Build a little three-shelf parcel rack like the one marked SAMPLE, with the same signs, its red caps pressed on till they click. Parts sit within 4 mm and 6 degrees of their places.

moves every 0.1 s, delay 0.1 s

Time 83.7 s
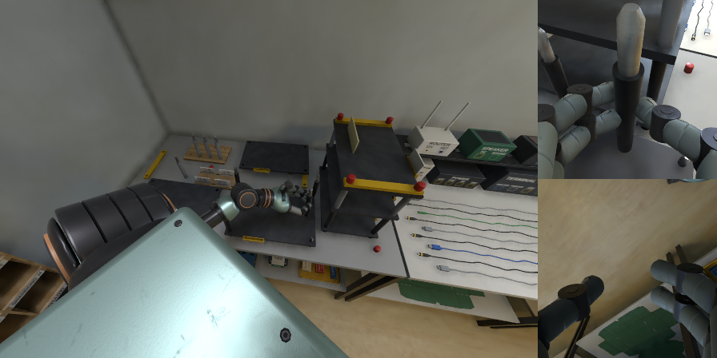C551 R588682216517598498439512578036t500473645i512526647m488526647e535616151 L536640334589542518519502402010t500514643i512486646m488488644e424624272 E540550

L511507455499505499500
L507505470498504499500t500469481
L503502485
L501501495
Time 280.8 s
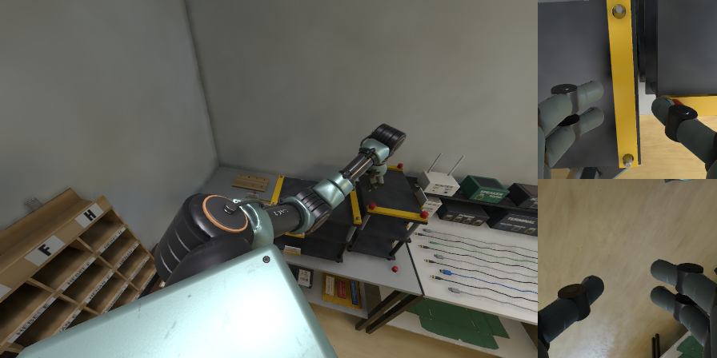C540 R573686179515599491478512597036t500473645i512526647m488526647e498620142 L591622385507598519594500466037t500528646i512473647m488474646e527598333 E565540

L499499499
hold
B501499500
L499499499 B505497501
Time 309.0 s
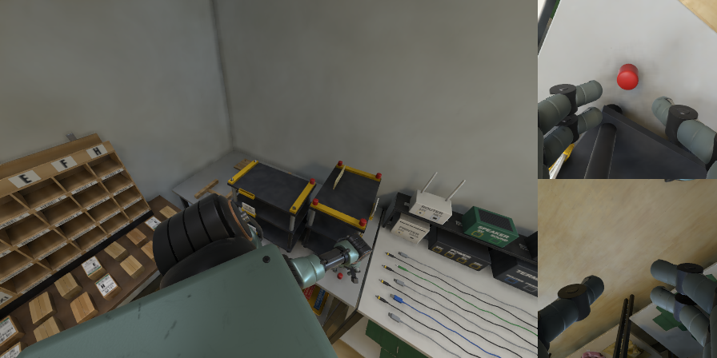C540 R573686179515599491477512597036t500473645i512526647m488526647e498620142 L581707342507599511400506504038t500528646i512473647m488473646e508629301 E565540

hold
hold
L499506499499500501500
L498514499
L499519499
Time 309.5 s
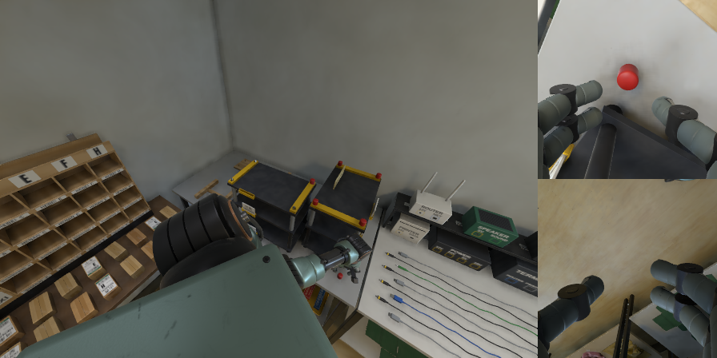C540 R573686179515599491478512597036t500473645i512526647m488526647e498620142 L581709342506599510400505504038t500528646i512473647m488473646e510628302 E565540

L499519499500501500500
L499517499
L499513499
L499506500
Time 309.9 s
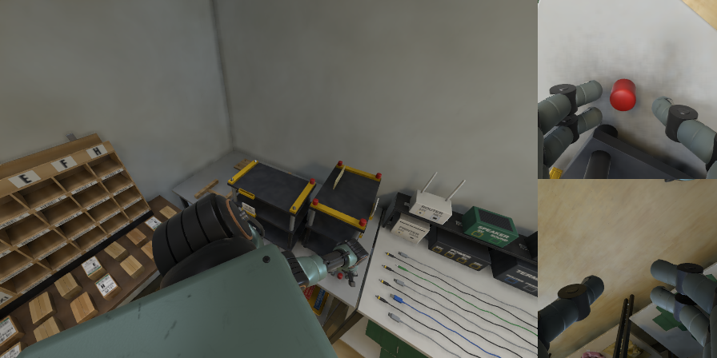C540 R573686179515599491478512597036t500473645i512526647m488526647e498620142 L581717342506599510400505505038t500528646i512473647m488473646e513626303 E565540

hold
L499499500
Lt500495500i500504500m500504500
Lt500488500i500512500m500511500
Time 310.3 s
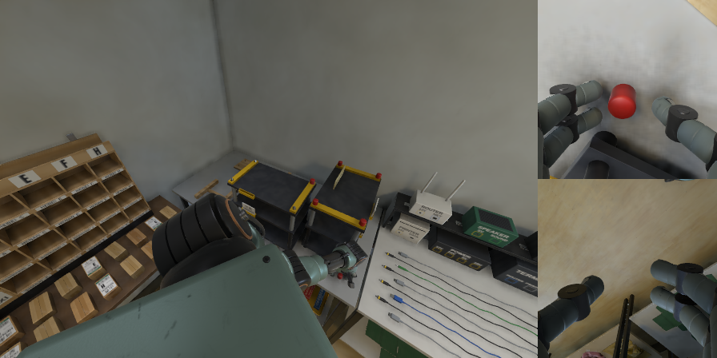C540 R573686179515599491478512597036t500473645i512526647m488526647e498620142 L580718342506599510400505505037t500527646i512473647m488473646e513626303 E565540

Lt500488500i500512500m500511500
Lt500494500i500506500m500510500
Lt500496500i500505500m500505500
Lt500495498i500504499m500502499
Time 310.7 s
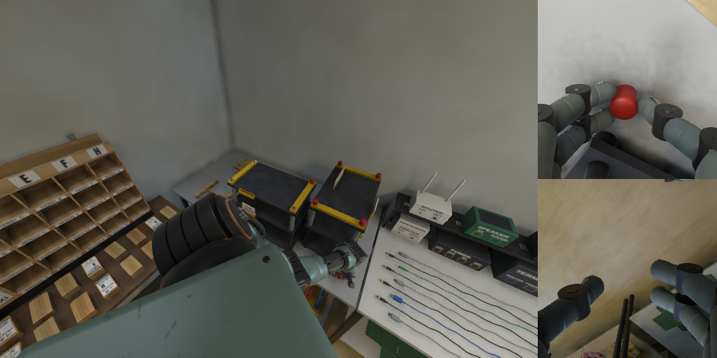C540 R573686179515599491477512597036t500473645i512526647m488526647e498620142 L580718342506599510400505505016t500517646i512483647m488484647e513626303 E565540

Lt500487495i500510497m500507497
Lt500486494i500510496m500509496
Lt500489495m500508497
Lt500490496
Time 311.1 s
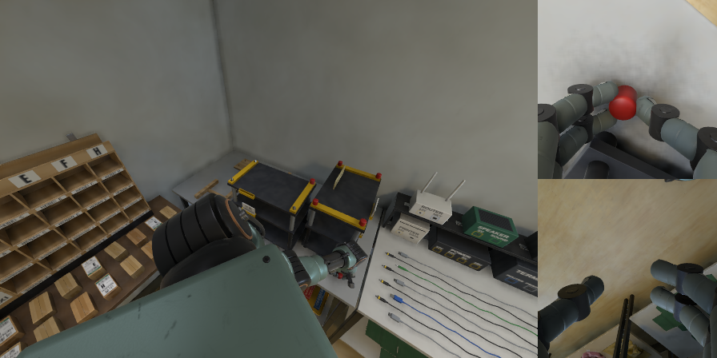C540 R573686179515599491477512597036t500473645i512526647m488526647e498620142 L580718342506599510400505505012t500514645i512485647m488485646e513626303 E565540

hold
hold
L500487500
L498475500500499500500
L489466496498493499500
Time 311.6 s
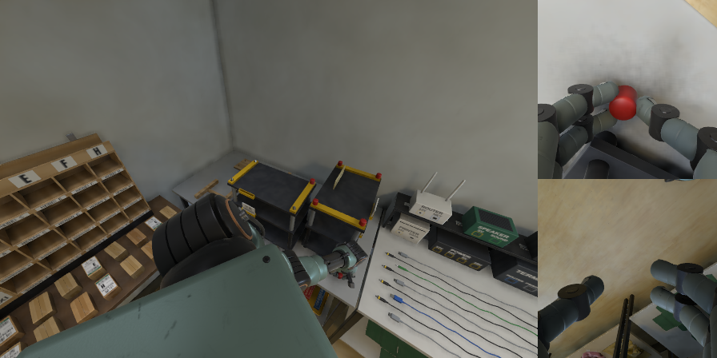C540 R573686179515599491477512597036t500473645i512526647m488526647e498620142 L581715342506599510400506505012t500514645i512485646m488485646e510627302 E565540

L478462493497486499500t500489495i500510496m500508497
L467460492495479499500t500488495i500511496m500509497
L461459493494474498500
L460456498494472498500
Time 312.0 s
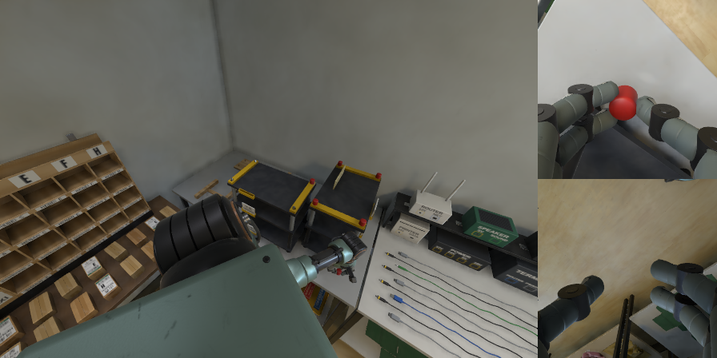C540 R573686179515599491478512597036t500473645i512526647m488526647e498620142 L571699339506600506402507482011t500514645i512485646m488485646e494633300 E565540

L463452505495471498500
L467449510495471499500
L469448513496471500500
L471447514497472501500
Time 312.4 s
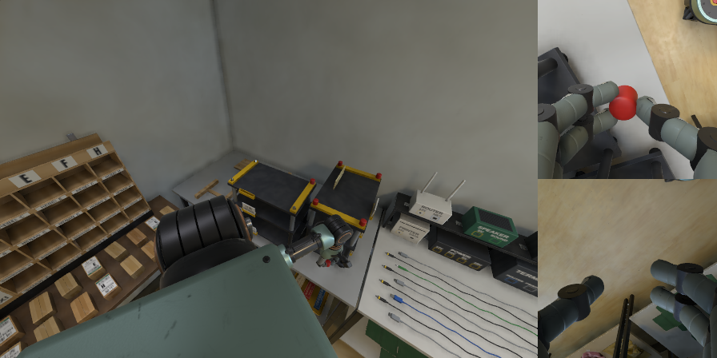C540 R574686179515599491477512597036t500473645i512526647m488526647e498620142 L557679341508600502417507444011t500514645i512485646m488485646e479631310 E565540

L472446515498472501500
L476446517498472501500
L478445518499472501500
L481445522500472502500
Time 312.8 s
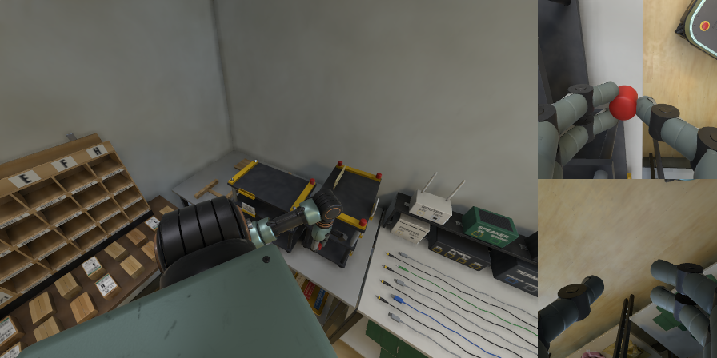C540 R574686179515599491478512597036t500473645i512526647m488526647e498620142 L546657348506600502446505416011t500514645i512485646m488485646e468619331 E565540

L482447525501472503500
L481452530501472504500t500489496m500508498
L479460533502472505500
L476474535501472506500
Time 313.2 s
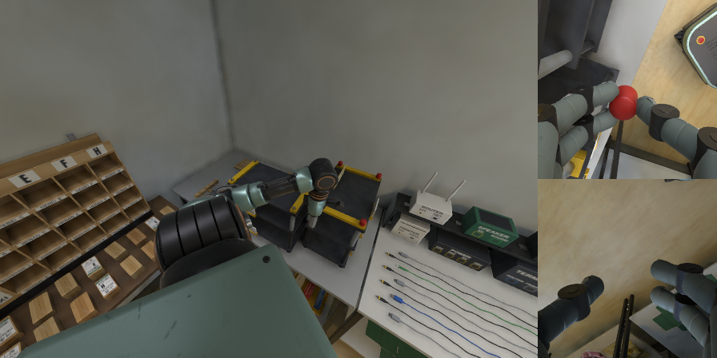C541 R574686179515598491477512597036t500473645i512526647m488526647e498620142 L538636359500600505483505402012t500514645i512485646m488485646e462598349 E565540

L475487534500473507500t500490496i500509496m500507497
L477496529500478506500t500491497i500508497m500506498
L483501520500485504500t500492497m500505498
L490502509500492502500i500507497
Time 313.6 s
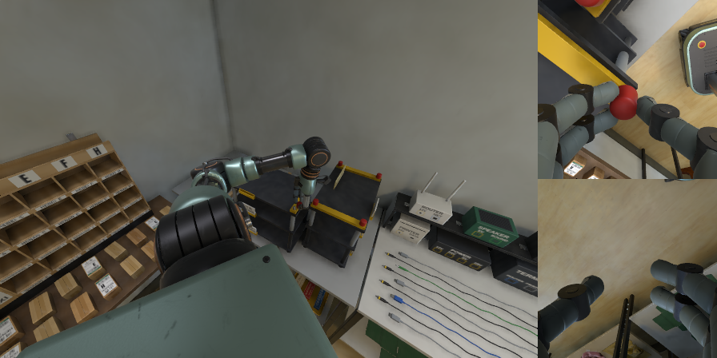C541 R574686179515598491478512597036t500473645i512526647m488526647e499620141 L528631372490599504517506402012t500515645i512485646m488485646e457585354 E565540

Lt500493497m500504498
L500499499i500506498
hold
Lt500491496i500508497m500506498
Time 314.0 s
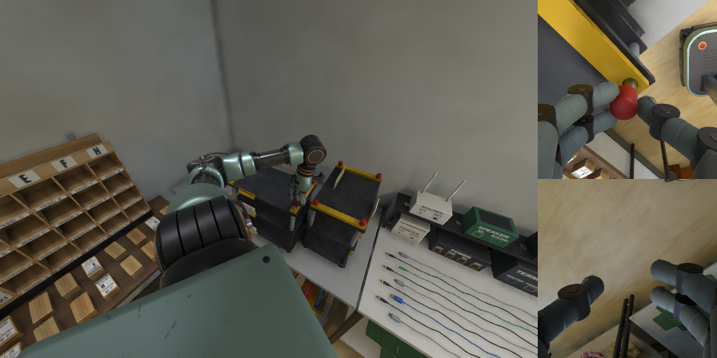C541 R574686179515598491478512597036t500473645i512526647m488526647e498620142 L527632374488599503521505402012t500515645i512485646m488485646e457585355 E565540

Lt500489496i500509497m500507498
Li500510496
L499499498t500489495m500508497
hold
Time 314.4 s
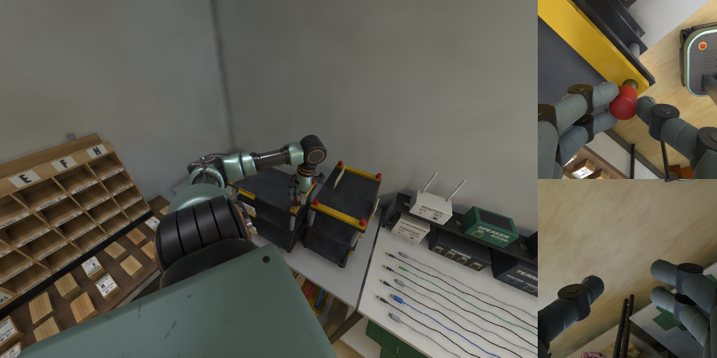C541 R574686179515598491478512597036t500473645i512526647m488526647e498620142 L527632374488599503521506402012t500514645i512485646m488485646e457585354 E565540

Lt500490496m500507498
hold
hold
L498501497503500498500
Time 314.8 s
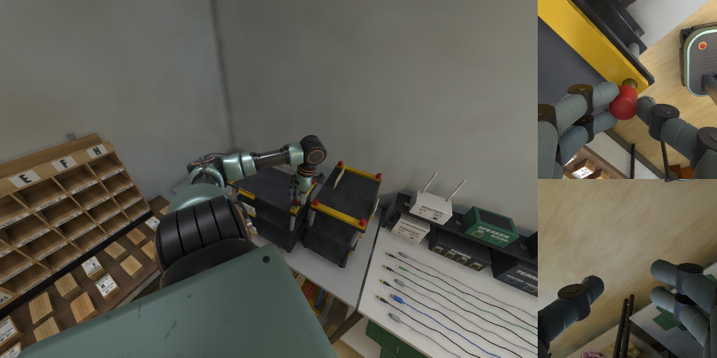C541 R574686179515598491478512597036t500473645i512526647m488526647e498620142 L527632374488599503521506402012t500514645i512485646m488485646e457585355 E565540

L497503496505500495500
L498505494504500495500
L499507495
L500508497t500479489i500518492m500516493
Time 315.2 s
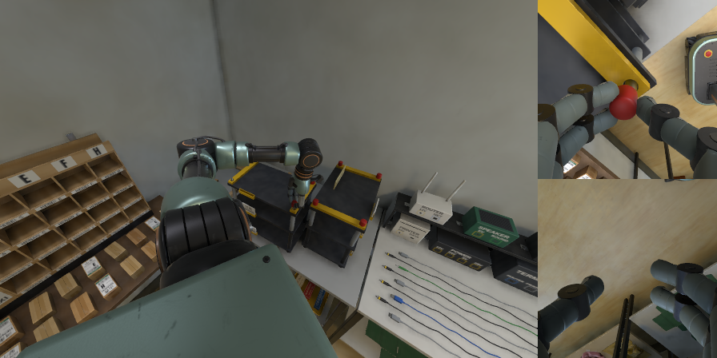C541 R574686179515598491478512597036t500473645i512526647m488526647e499620142 L526634372493599508521509403012t500514645i512485646m488485646e452570357 E565540

L501508500t500467479i500528486m500526487
L501505500t500463475i500531483m500529484
Li500531483
Lt500465476
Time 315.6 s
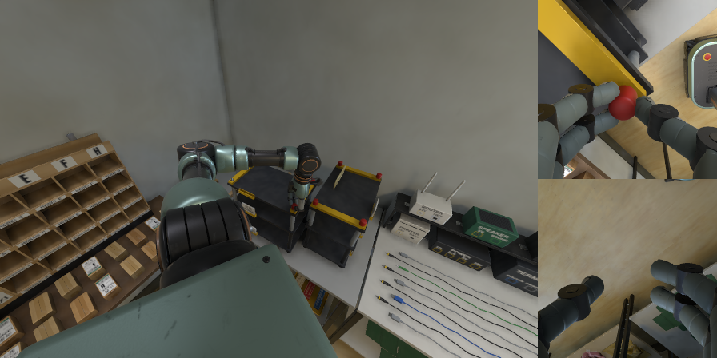C541 R574686179515598491478512597036t500473645i512526647m488526647e498620141 L526637372493599508522509403009t500512644i512486646m488486645e452574356 E565540

L499499498i500532483
hold
hold
L500505499
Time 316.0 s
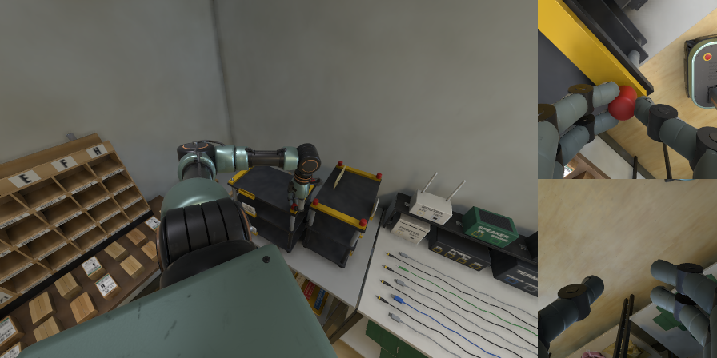C541 R574686179515598491478512597036t500473645i512526647m488526647e499620142 L526637372494599508522509403009t500512644i512486646m488486645e452574356 E565540

L500511499
L499516499
L499521499t500465476i500531484
L499520500
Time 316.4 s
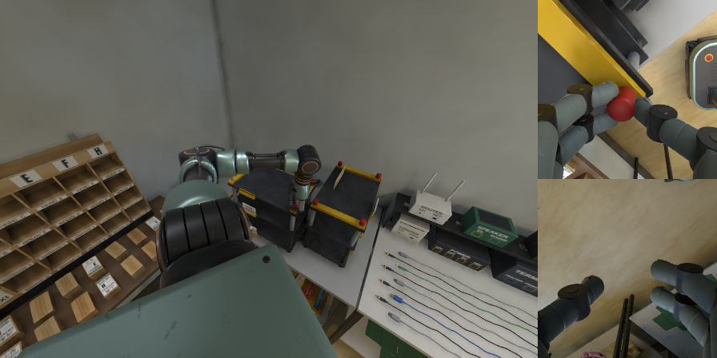C540 R574686180515599491478512597036t500473645i512526647m488526647e499620143 L527638374494599510521511403009t500511643i512485646m488485645e453580356 E565540

L499518502
L499511503
L499504502
L499497502
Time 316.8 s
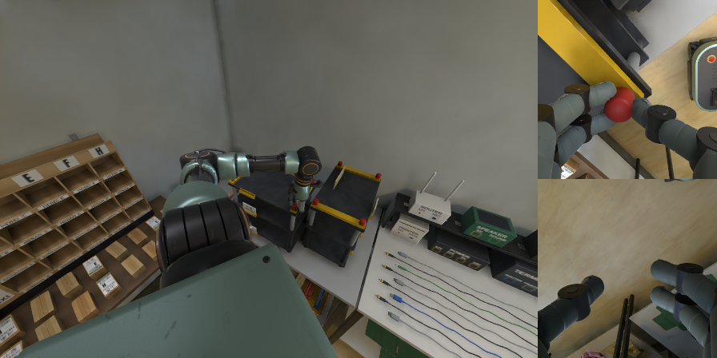C540 R574686179515599491478512597036t500473645i512526647m488526647e499620143 L527638373494599510521511403009t500510642i512484646m488485645e453578357 E565540

L499492501
L499492499
L499493497
hold
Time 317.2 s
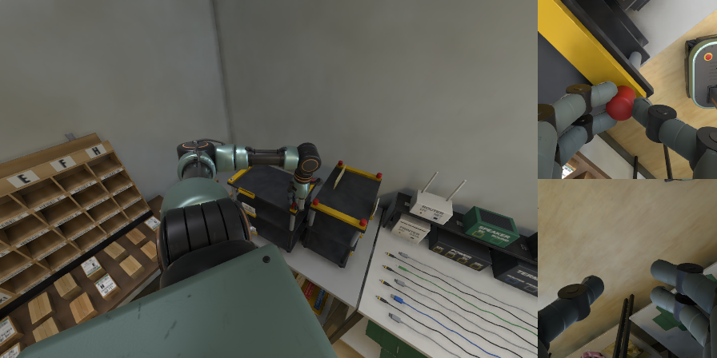C541 R574685178515598491478513597036t500473645i512526647m488526647e498620141 L526636372493599508522509403009t500511643i512484646m488485645e451573356 E565540

hold
hold
L500501499
L499503498t500473484i500525489m500523490
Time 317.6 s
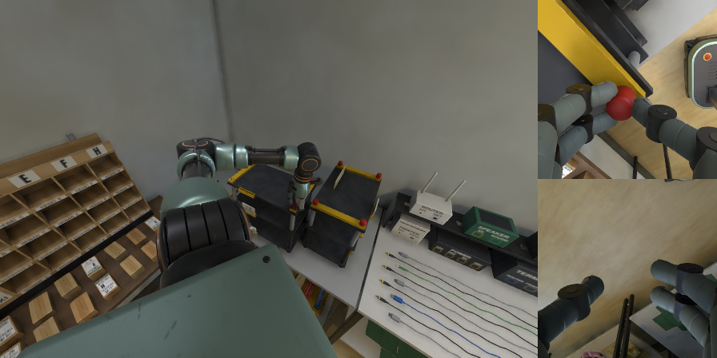C541 R574686179515598491477512597036t500473645i512526647m488526647e498620141 L526636372494599508522509403009t500511643i512484646m488485645e452574356 E565540

L499502498t500490496i500509497m500508497
L499499498t500501500i500499500m500499500
Lt500502500i500498500m500498500
Lt500502500i500497500m500497500
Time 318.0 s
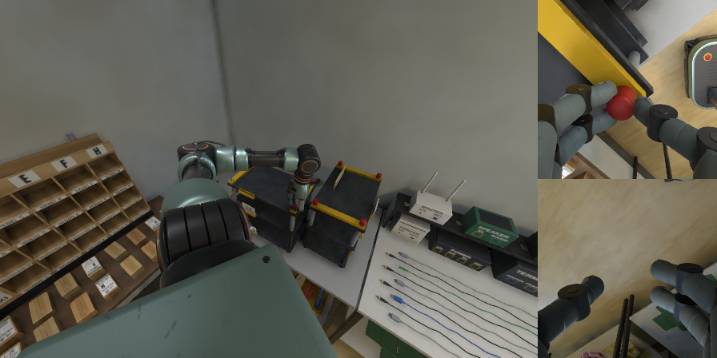C540 R574686179515598491478512597036t500473645i512526647m488526647e498620142 L526637372494599508522509403012t500513644i512483647m488484646e452575356 E565540

Lt500503500i500496500m500496500
Lt500513501i500489500m500488500
Lt500516501
Lt500511501i500494500m500493501
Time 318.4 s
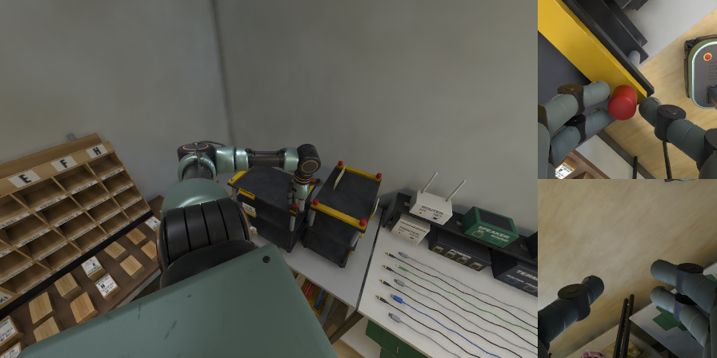C541 R574686179515598491478512597036t500473645i512526647m488526647e498620141 L526638372493599508522509403033t500524645i512474647m488474646e452575356 E565540

hold
hold
hold
L500497499
L500486499501500501500
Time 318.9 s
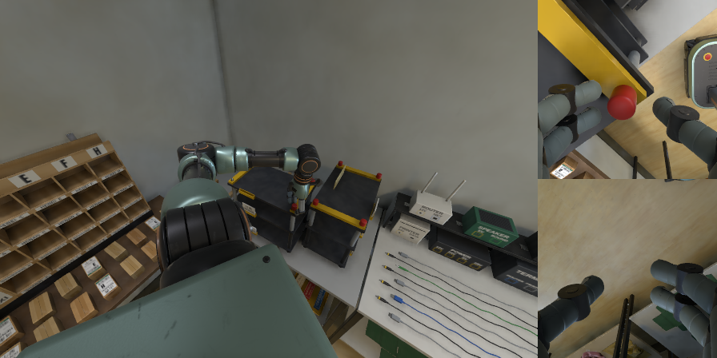C541 R574686179515598491478512597036t500473645i512526647m488526647e499620142 L526637372493599508522509403039t500529645i512472647m488472647e452575356 E565540

L500474500501503503500i500501500m500501500
L502474504501512503500t500497499i500504499m500504499
L504482509500523503500t500500501i500501500m500501500
L504491513500529502500
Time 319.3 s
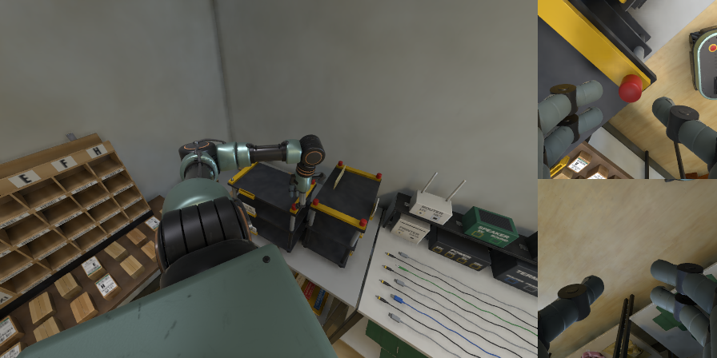C540 R574686179515598491478512597036t500473645i512526647m488526647e498620142 L527628375491599510504511401036t500527645i512474646m488474646e454576357 E565540

L505497514499530502500t500501501
L504499514499531502500
L505500513499532502500
L505500513500531501500
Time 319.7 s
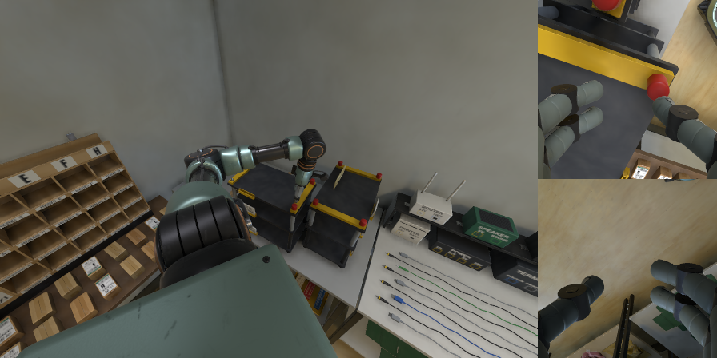C541 R574686179515598491478512597036t500473645i512526647m488526647e498620141 L529628381494599512461509409038t500528646i512473647m488473647e456581356 E565540

L505500513499530501500
L504500511499527501500
L503500509500522501500
L501499505500513501500
